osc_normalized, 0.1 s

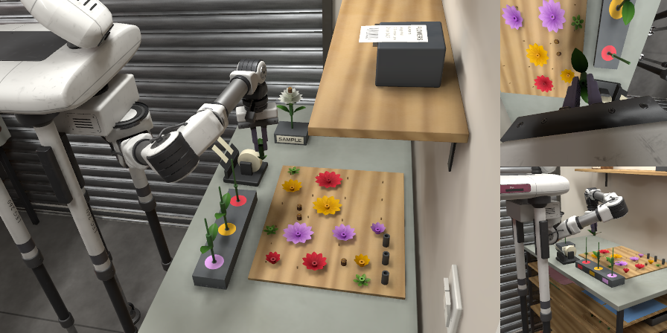R 581 102 229, 4 -9 -100, -95 -32 -1, 14. Base. Camera 910 -976 997, -26 76 -60, 96 25 -10

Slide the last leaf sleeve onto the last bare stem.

[-0.110, -0.051, 0.047, -0.006, 0.005, -0.109, 0.82, 0.000, 0.000, 0.000]
